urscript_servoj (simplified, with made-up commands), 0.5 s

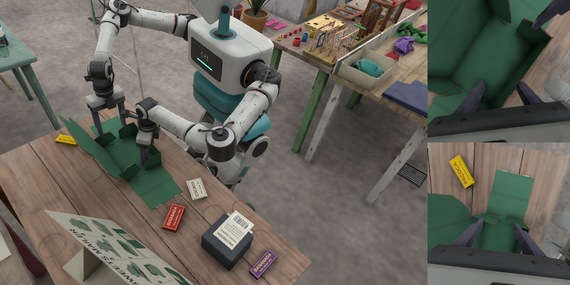R joints 108 21 -115 84 -70 72 -41, 516 -94 890, 3 4 -100, -99 -13 -4, 88. L joints 82 26 -91 101 -97 79 -147, 437 41 820, 3 -14 -99, -67 -74 9, 82. Torso joints 310. Base. Camera 735 824 1722, -44 -55 -71, -81 58 6
right: servoj([1.8926, 0.3694, -2.0089, 1.4639, -1.2253, 1.2504, -0.7218])
right: rq_move(80)
left: servoj([1.4321, 0.4592, -1.5920, 1.7582, -1.6959, 1.3703, -2.5731])
left: rq_move(92)
set_torso([0.310])
set_base([0.000, 0.000, 0.0000])

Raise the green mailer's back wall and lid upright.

right: servoj([1.8788, 0.3781, -2.0142, 1.4843, -1.2160, 1.2562, -0.7161])
right: rq_move(143)
left: servoj([1.4138, 0.4675, -1.5917, 1.7405, -1.6891, 1.3512, -2.5911])
set_torso([0.309])
set_base([0.000, 0.000, 0.0004])
